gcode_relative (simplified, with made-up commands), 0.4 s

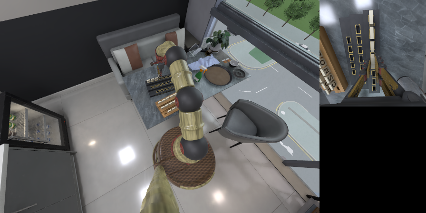R 787 -80 146, -1 0 -100, 100 3 -1, 11. Base. Camera 41 171 1017, 41 -14 -90, -31 -95 0

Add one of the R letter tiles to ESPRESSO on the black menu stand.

G91 G1 X0.2 Y-0.9 Z-2.7 A-0.2 B-0.1 C-0.1 S8.3
